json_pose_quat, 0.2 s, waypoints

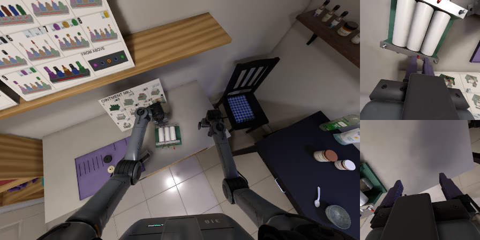R 469 -208 117, 0 0 -100, 0 -100 0, 94. L 504 106 129, -5 -1 -100, -22 98 0, 18. Base. Camera 216 -3 940, 36 -2 -93, -6 -100 0
{"right": {"position": [0.469, -0.208, 0.117], "rotation": [0.000, 1.000, 0.000, 0.000], "gripper": 0.094}, "left": {"position": [0.504, 0.106, 0.129], "rotation": [0.024, 0.109, -0.994, 0.002], "gripper": 0.018}, "base": [0.000, 0.000, 0.000]}

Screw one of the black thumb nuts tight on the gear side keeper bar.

{"left": {"position": [0.500, 0.118, 0.133], "rotation": [0.018, 0.275, -0.961, 0.002], "gripper": 0.042}}
